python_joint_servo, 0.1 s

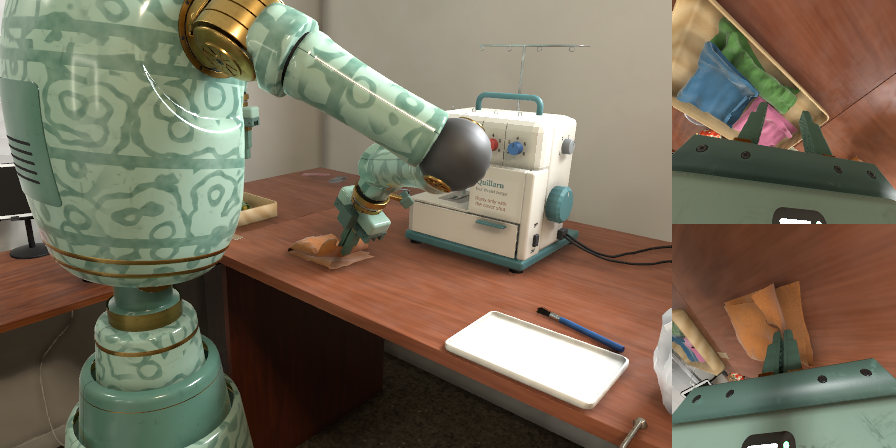R joints 53 52 -81 115 83 -59 80, 372 -122 30, 3 50 -87, -8 -86 -50, 2. L joints 98 68 -104 113 112 -92 -74, 426 341 150, -1 0 -100, 54 -84 -1, 46. Torso joints 316. Base. Camera -355 -870 416, 65 69 -31, 73 -68 0
right.servo_j([0.925, 0.902, -1.407, 2.010, 1.451, -1.033, 1.389])
right.gripper.move(0.002)
left.servo_j([1.706, 1.189, -1.822, 1.976, 1.952, -1.607, -1.294])
left.gripper.move(0.046)
torso.move(0.316)
base.move(0.000, 0.000, 0.000)

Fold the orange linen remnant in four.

right.servo_j([0.877, 0.937, -1.380, 1.985, 1.512, -0.906, 1.224])
right.gripper.move(0.004)
left.servo_j([1.706, 1.188, -1.822, 1.975, 1.952, -1.607, -1.294])
